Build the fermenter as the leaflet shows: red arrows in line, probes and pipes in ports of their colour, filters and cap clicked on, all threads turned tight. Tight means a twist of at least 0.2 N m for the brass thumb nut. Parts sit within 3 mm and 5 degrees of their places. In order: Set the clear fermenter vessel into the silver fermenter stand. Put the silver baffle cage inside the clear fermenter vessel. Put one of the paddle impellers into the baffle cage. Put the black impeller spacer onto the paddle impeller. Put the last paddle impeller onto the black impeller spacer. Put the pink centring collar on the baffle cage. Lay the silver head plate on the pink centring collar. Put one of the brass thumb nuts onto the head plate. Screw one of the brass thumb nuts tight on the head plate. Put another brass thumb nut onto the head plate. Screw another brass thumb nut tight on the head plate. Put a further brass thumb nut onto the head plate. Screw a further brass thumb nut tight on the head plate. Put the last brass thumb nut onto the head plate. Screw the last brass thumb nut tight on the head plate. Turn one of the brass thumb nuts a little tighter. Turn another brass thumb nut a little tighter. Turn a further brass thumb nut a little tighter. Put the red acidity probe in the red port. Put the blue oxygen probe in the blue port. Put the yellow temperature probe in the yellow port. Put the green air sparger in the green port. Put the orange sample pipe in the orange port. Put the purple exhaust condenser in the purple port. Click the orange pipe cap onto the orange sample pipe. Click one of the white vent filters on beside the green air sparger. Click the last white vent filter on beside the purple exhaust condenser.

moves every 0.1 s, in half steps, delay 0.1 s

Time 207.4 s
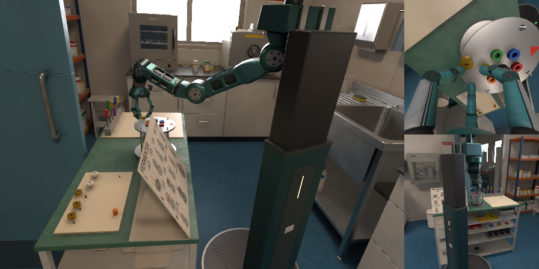C525 R432614546507599490558488420035t500474653i523513653m478513652e500574523

hold
hold
hold
R507504508t500499501
R515504515
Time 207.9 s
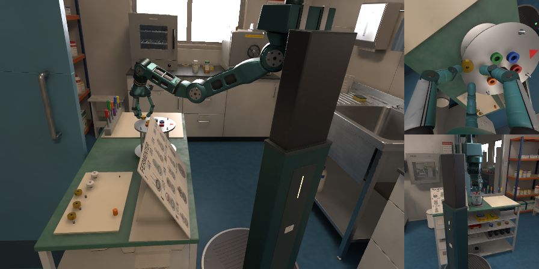C525 R433614547507599490558488419037t500471653i523513653m478513652e500575523

R521504517
R525504512t500500499
R528504502t500501499
R528504494t500502499
R523502485t500503500
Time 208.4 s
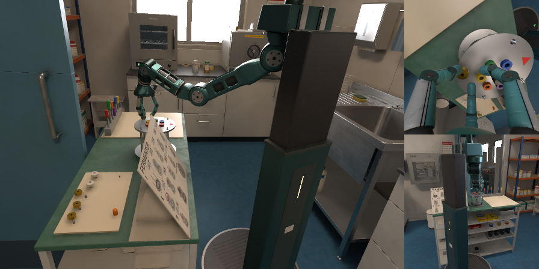C525 R437614550507599490558488419038t500470653i523513653m478513652e503578524

R517504481t500504499
R510504475t500505499
R502504472t500506499
R492504469t500506499
R482502469
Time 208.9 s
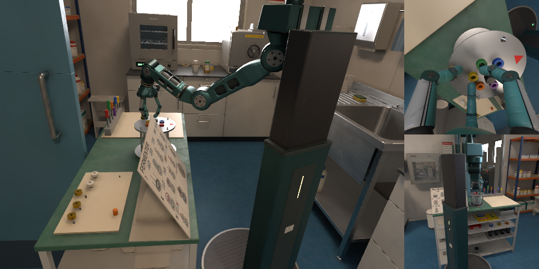C525 R441615545507599490557488419035t500476652i523513653m478513652e505582521

R475502476
R477500488t500498500
R478500501
R479498509t500497501
R483498515t500497501
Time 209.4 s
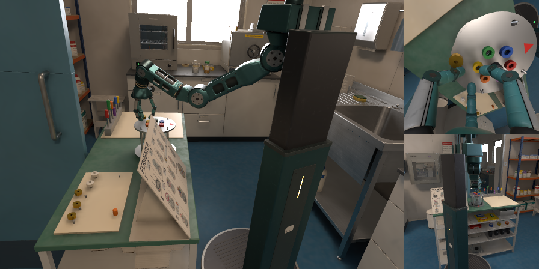C525 R435615542508599490558487419034t500477651i523513653m478513652e501578520

R485500519t500495502
R490502523t500494502
R496504530t500492503
R508504531t500492503
R518502529t500493502
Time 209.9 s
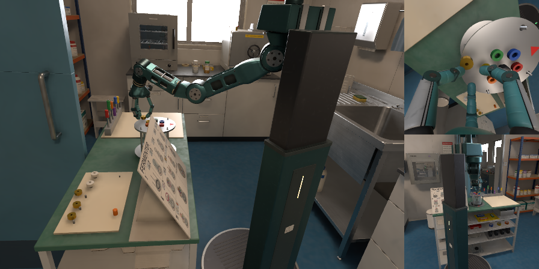C525 R432614546507599490558488420035t500475652i523513653m478513652e500575522

R525504520
R527504510
R526504500
R522502493t500502500
R521502487t500504499
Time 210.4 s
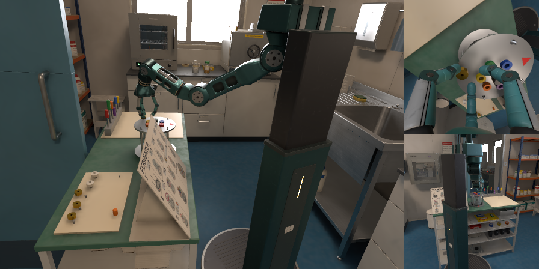C525 R438615550507599490558488419040t500467654i523513653m478513652e504580524

R517500481t500506498
R510500475t500507498
R502500470t500508498
R490500469t500507498
R480500469t500507498
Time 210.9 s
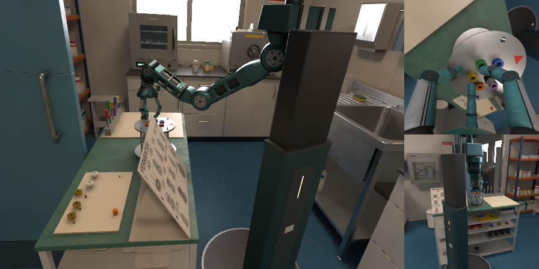C525 R441615545508599490557488419035t500474652i523513653m478513652e505583521

R471498476
R473500488t500499500
R476500500t500497501
R479498509
R483498515t500497501
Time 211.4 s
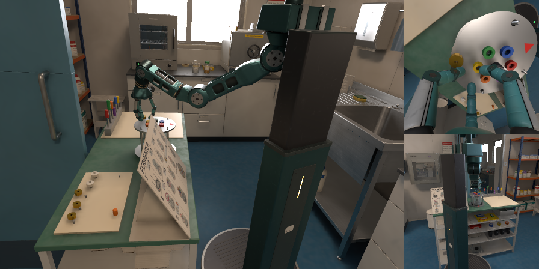C525 R435615542508599490558487419034t500477651i523513653m478513652e501578520

R485500519t500496502
R490502523t500494502
R496502528
R503502522t500492503
Rt500493502
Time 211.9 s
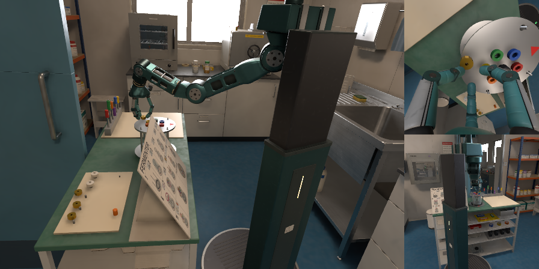C525 R432615546507599490558488419036t500474652i523513653m478513652e500574523

hold
R504504502
Rt500498501
R502504504
R507504510t500499501
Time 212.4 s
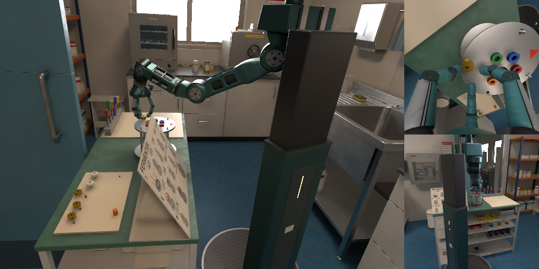C525 R432615547507599490558488419037t500471653i523513653m478513652e500575523

R515504517t500499500
R521504515t500499500
R525504510t500500501
R526504502t500501500
R526504494
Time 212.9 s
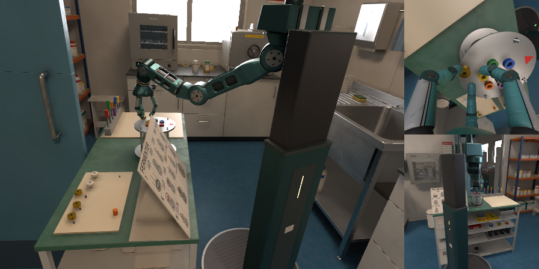C525 R437615550507599491558488419038t500470654i523513653m478513652e503578524

R523502485t500503499
R517504479t500505499
R510502475
R502502470t500506498
R492502469
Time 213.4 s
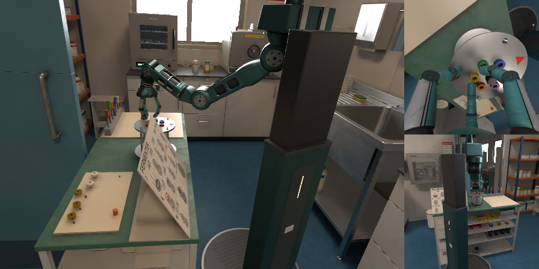C525 R441615547507599491557488419037t500472653i523513653m478513652e505582523

R482502471t500504498
R475502480t500501500
R477500488t500499501
R478500499t500497501
R480498507
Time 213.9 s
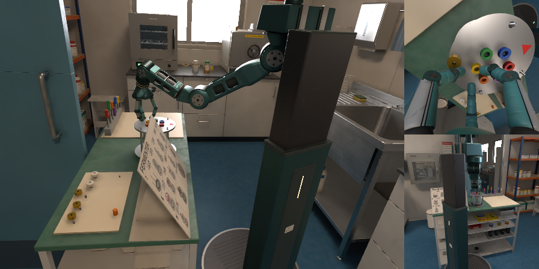C525 R436615542508599490558488419034t500476652i523513653m478513652e503580520

R481500515t500496501
R483500519
R490502523t500494502
R498502530t500493503
R508504531t500492503
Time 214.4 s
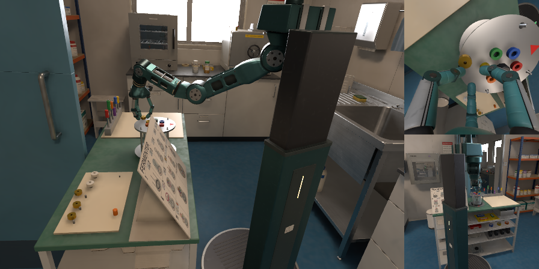C525 R432615545507599490558488419034t500477651i523513653m478513652e500575522

R518504527
R525504518t500495501
R527504510
R526504502t500499500
R524504494t500501500
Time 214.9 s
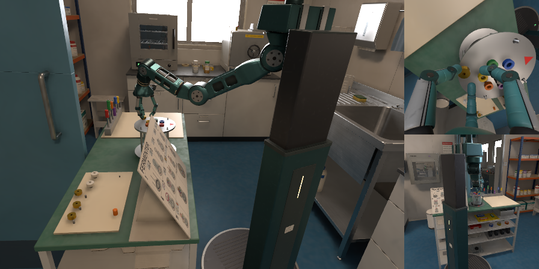C525 R436615550507599490558488419039t500468654i523513653m478513652e502577524

R521502487t500504499
R519502481t500505499
R510500475t500507499
R502502470t500508498
R492502469t500507498
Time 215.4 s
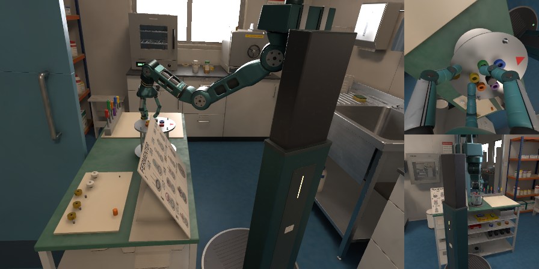C525 R441615547507599491557488418038t500470654i523513653m478513652e505582522

R482502469t500507498
R470500470t500505499
R473500484t500501500
R476500498t500498501
R481498511t500497501
